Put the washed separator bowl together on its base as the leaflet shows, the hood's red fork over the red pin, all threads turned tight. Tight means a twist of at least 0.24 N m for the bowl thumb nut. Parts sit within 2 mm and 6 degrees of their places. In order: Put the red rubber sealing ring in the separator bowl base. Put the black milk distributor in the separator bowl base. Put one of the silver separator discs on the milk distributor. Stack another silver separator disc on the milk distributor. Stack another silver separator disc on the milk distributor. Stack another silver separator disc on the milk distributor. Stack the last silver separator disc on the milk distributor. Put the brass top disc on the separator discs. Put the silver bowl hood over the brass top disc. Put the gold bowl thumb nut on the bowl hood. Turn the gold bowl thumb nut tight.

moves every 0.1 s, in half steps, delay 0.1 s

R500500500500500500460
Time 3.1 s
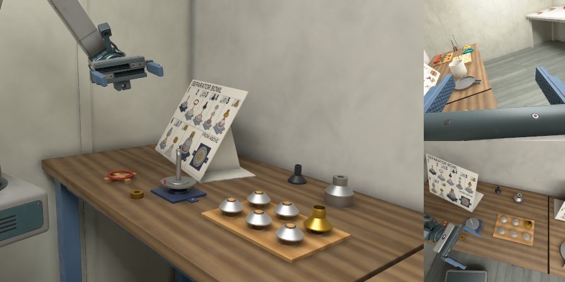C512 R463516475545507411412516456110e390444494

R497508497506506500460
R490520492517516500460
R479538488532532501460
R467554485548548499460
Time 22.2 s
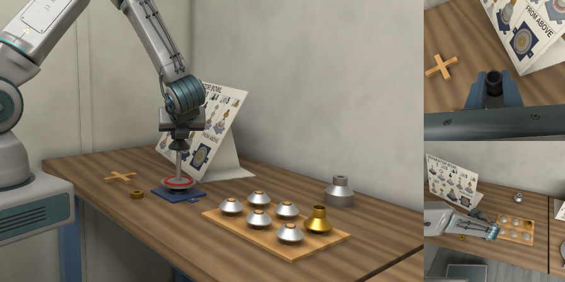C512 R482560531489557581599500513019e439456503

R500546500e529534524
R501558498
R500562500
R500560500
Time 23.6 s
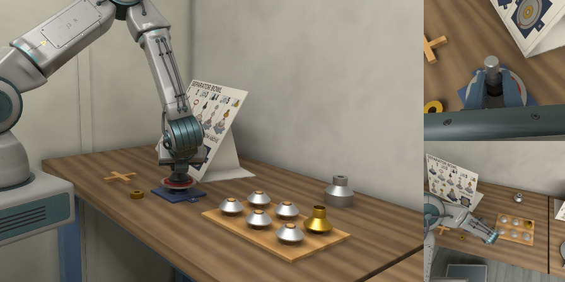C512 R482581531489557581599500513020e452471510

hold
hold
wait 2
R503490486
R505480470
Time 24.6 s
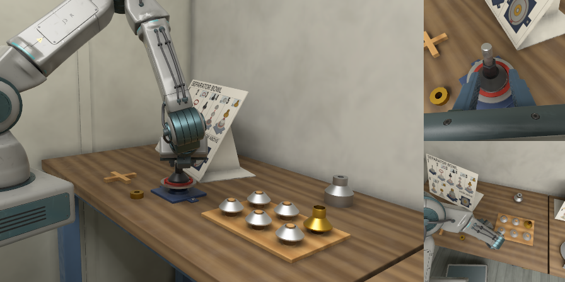C512 R487573518496558581600500505038e452466503

R553490434496536500500e505490474
R554492437496538500500e506492479
R551496438496536500500e507496481
R551502438493536502500
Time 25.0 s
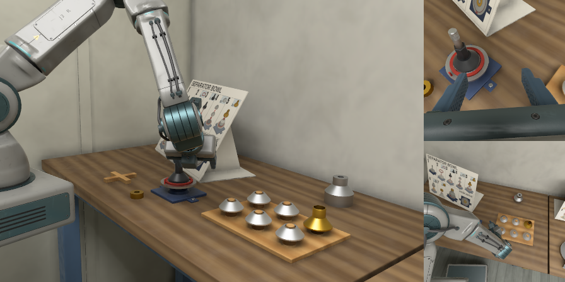C512 R496572506514561578599500483072e453465499

R553514439493538502500
R554522437495538502500
R551536438495536502500
R547544443495532502500
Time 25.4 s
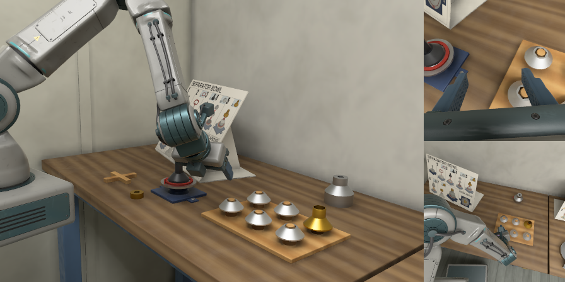C512 R508576492534565568590500456072e457467495

R535542458497526501500e532536499
R524534471498518499500
R510520485498510499500
hold
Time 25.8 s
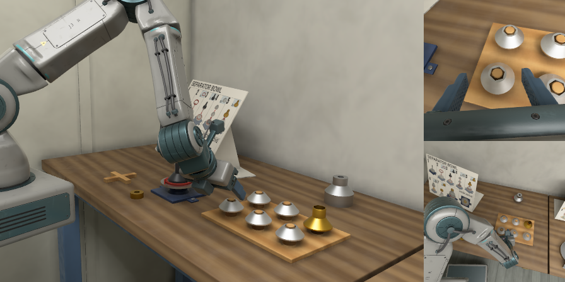C512 R513583485542566562583500444072e463473495

R500500500
hold
hold
R502504505500494500500
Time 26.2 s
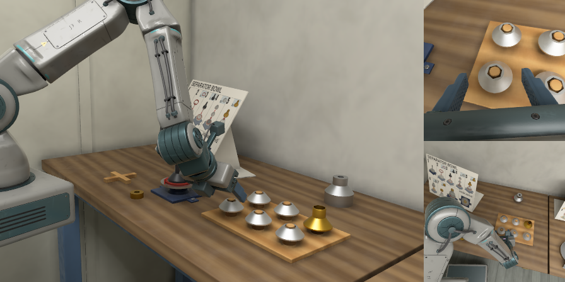C512 R513583485543566562582500443072e463473495

R506510513500488500500
R512520519500480500500
R515526523500476500500
R511532517500480500500
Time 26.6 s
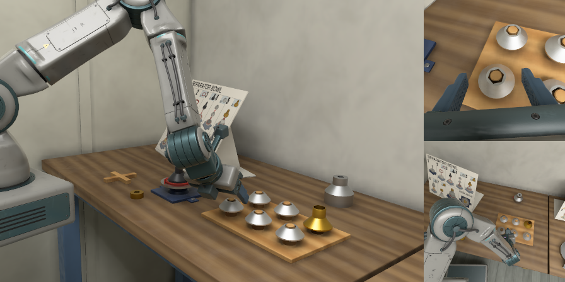C512 R515587488535566567589500454072e466478495

R507532511500488500500
R503520503
R502508501
R500500500500500500500
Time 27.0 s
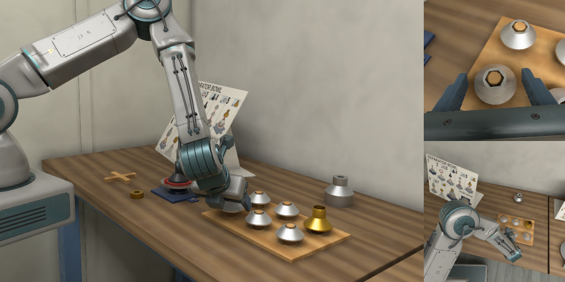C512 R516591490531566568591500459072e469482495

R500500500500500500480
hold
hold
hold
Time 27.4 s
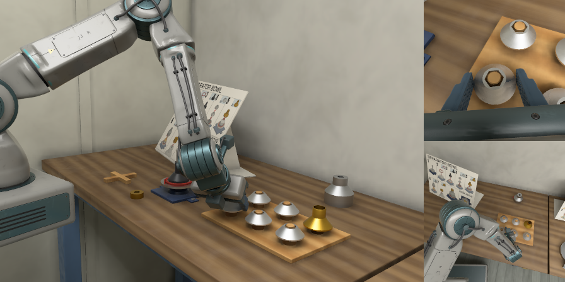C512 R516591490531566568591500459057e469482495

hold
R500500500500500500495
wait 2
R500482500
R497462503e480474507
R486440514
R473430532
R460422549
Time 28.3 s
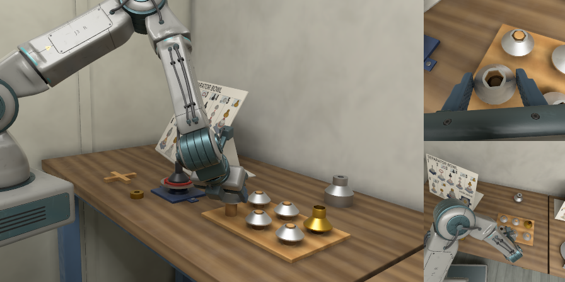C512 R515583492531566568591500459057e462473497

R447424561
R442430570500502500500
R438436573500504500500e398426515
R436446579502504501500e398436511
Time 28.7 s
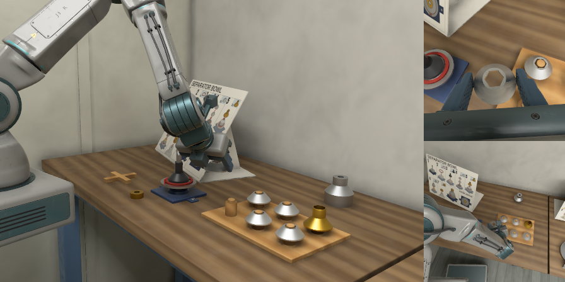C512 R504568504532566568591499458057e442457500

R433460582502504501500e401444503
R429478586501506503500e410456500
R430494585499508502500e424468508
R442518574500508500500
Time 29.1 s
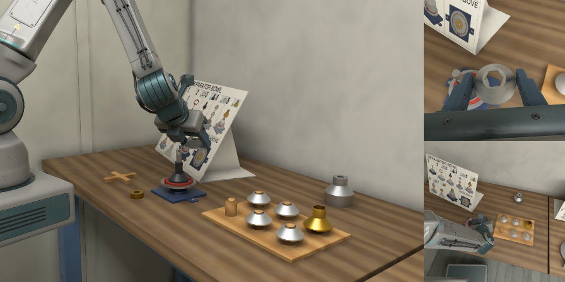C512 R491561521534566567589500454057e424447501

R458536555
R479542528
R492536510
R500522500
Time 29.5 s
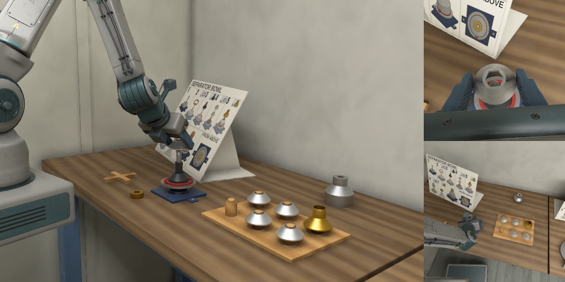C512 R483567530536566565588500452057e424451508

R500508500500502500500
R500500500
hold
hold
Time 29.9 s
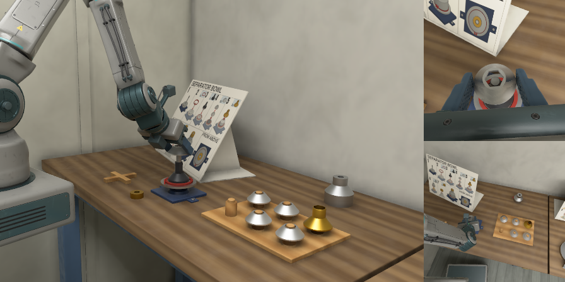C512 R483569530537566565587500451057e424452509

hold
R501516498500498500500
R499532497500496500500
R501548498
R500550500
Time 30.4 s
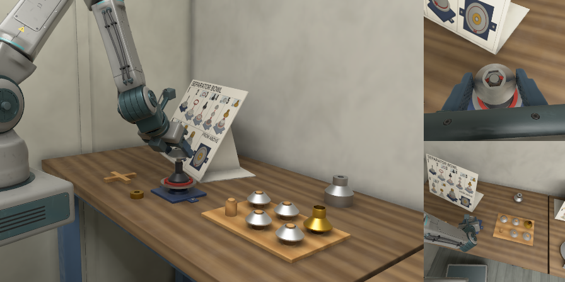C512 R483573530536566566588500452057e429457514

R500546500
R498538499
R499534497
R501538503
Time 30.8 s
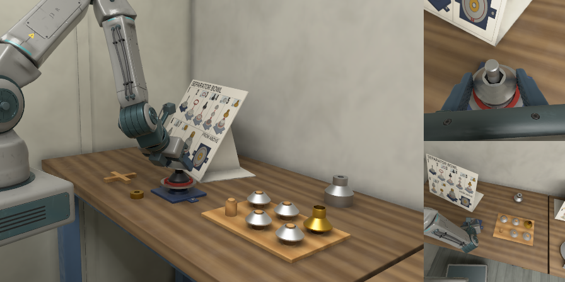C512 R483581529536566566588500452057e435464519

R501526503e512528519
hold
hold
hold
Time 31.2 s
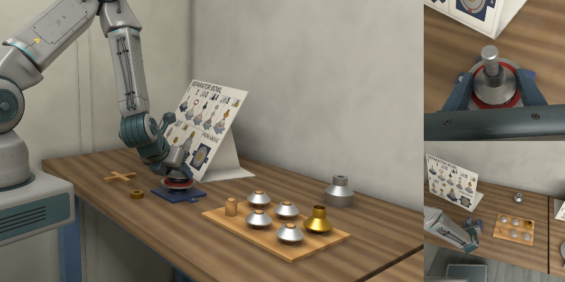C512 R483586530536566566588500452057e436468522

R500486500
R500470500
R498456499
R498452499
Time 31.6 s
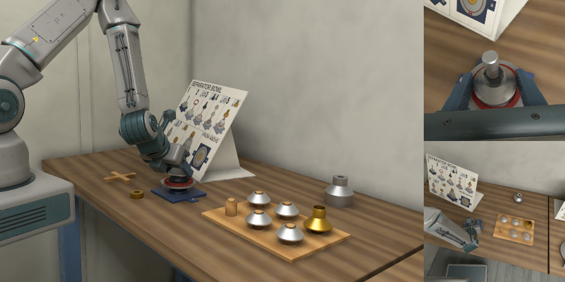C512 R483582530536566566588500452057e433463518

R501450498
R501452498
R500458500500502500500
R500468504
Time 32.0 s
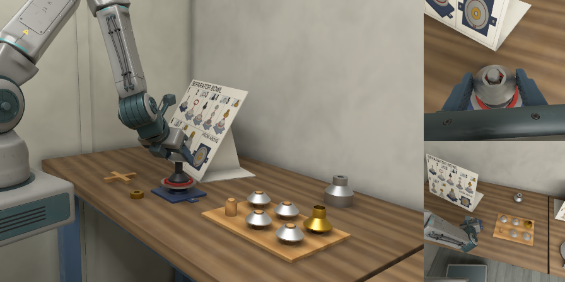C512 R483572529536566566588500452057e427454511

R500482504500502500500
hold
hold
hold
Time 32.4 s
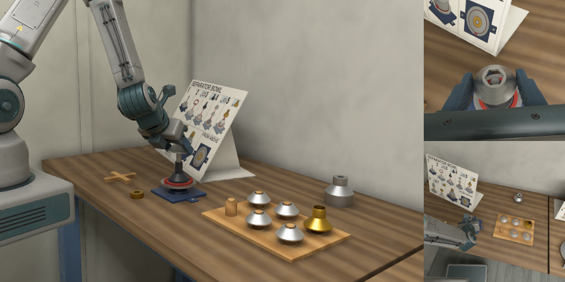C512 R483569530537566565587500451057e424452509

R500502500503498497500
R500504500506496496500
R502504501508496495500
R500504500509496493500
R500504500509496493500
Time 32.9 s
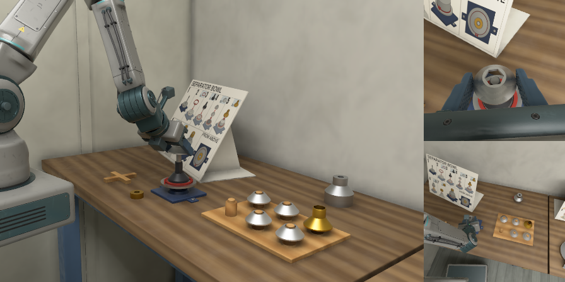C512 R483570530537562569588499453057e428455511

R500506500508494495500
R500520500506496496500e529532524
R500532500506496496500e535544532
R500544500e538550536
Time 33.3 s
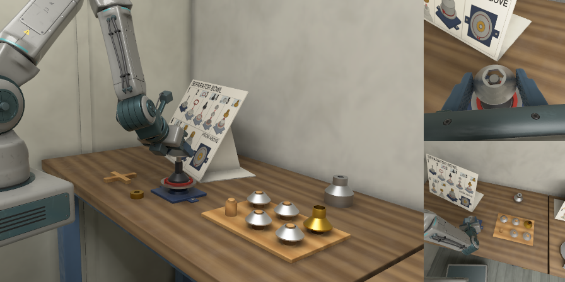C512 R483571530537558573590498456057e432458513

R501546498
R500540500
R500536500
R500534500
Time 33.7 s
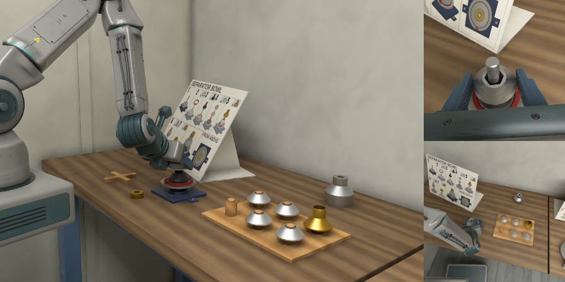C512 R483581530537556574590498457057e440470520

R498532499
R498520499
hold
R500500500
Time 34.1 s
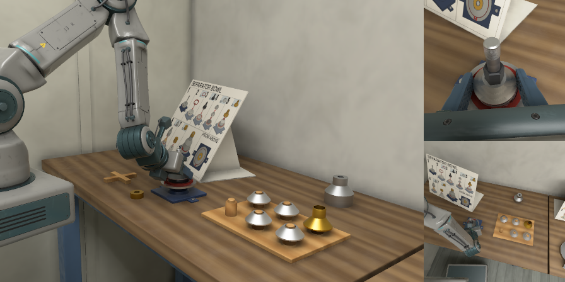C512 R483586530537556574590498456057e443474522

hold
hold
R500500500500500500513
hold
hold
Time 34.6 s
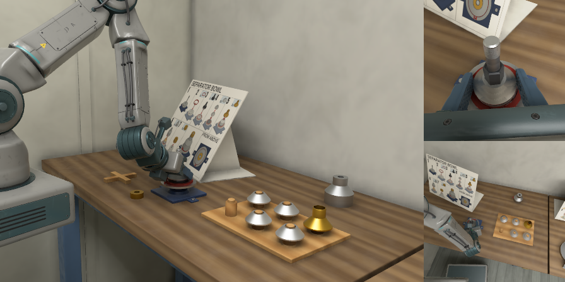C512 R483586530537556574590498456070e443474522

hold
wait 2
R494488487
R492476469
R507466443498504499500
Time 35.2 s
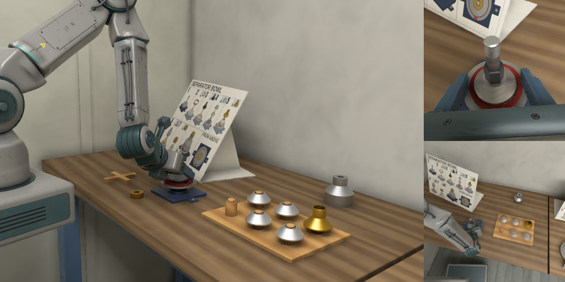C512 R482584527537556574590498456070e443472520

R527466423497508501500e516474459
R544480407497514503500e529488457
R555496401496518505503e543506461
R566506403496520505500e546516462
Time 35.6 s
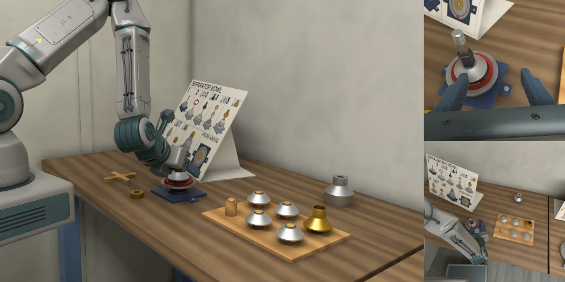C512 R489580510542558569586498449071e449469512

R578506407497522503500e546518462
R580508408497522503500e544520463
R579508410497522503500e542520462
R579508410496520505500e539520464
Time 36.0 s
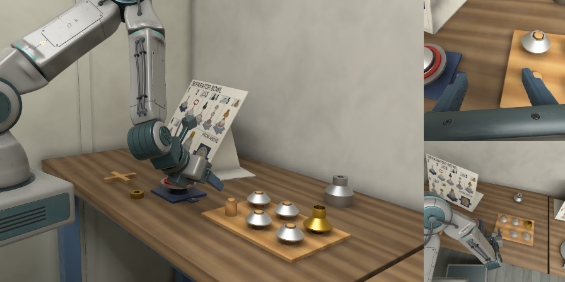C512 R505581491551561561577499437073e458474504

R581506411496520505500e538520463
R578506412496520505500e537522465
R572506418497520503500e534522468
R556504436497516501500
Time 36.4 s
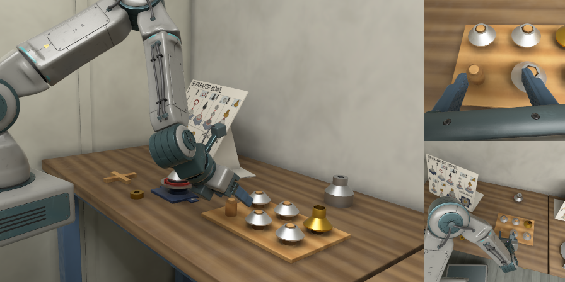C512 R521583474556564552568500427073e465478497

R538504457497512501500
R519502479
hold
R501500498
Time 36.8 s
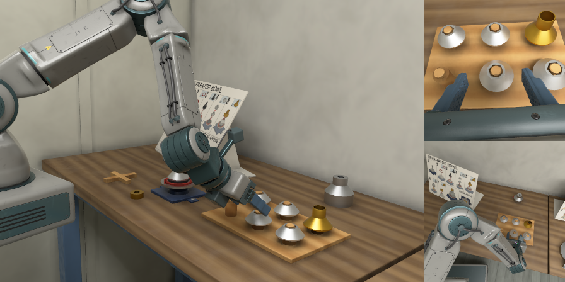C512 R526583468559565549564500423073e468480494

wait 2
R506506507
R513514511
R521524519500498500500
R525530518
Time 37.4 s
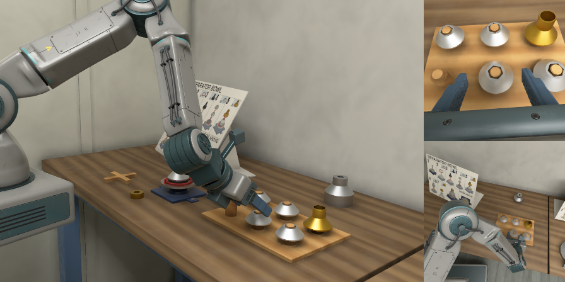C512 R528585469558565549564500423073e469482495

R518532513
R509528505
R501516503
hold
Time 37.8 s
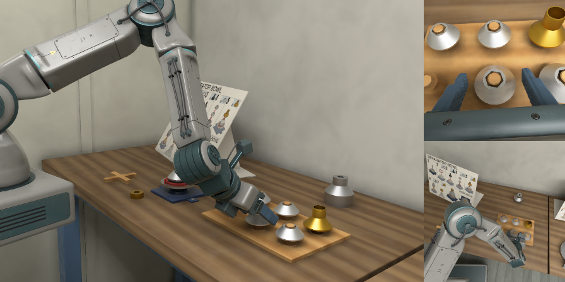C512 R531591471558565549565500424073e471486495

R500500500
R501500498500500500479
hold
hold
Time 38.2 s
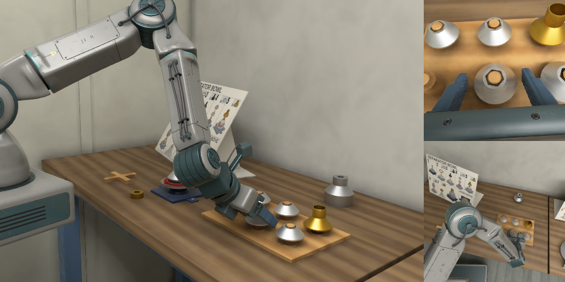C512 R531591471558565549565500424055e471486495

hold
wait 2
R498480499e492490505
R497462503
R484444520500498500500
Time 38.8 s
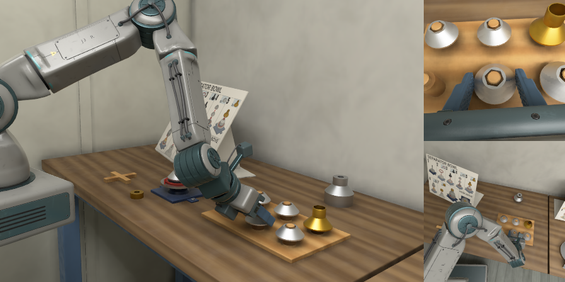C512 R531589471558565549565500424055e470484496

R469436537500496500500
R455432558500496500500
R444432569500494500500e421428534
R439438577500490500500e415430532
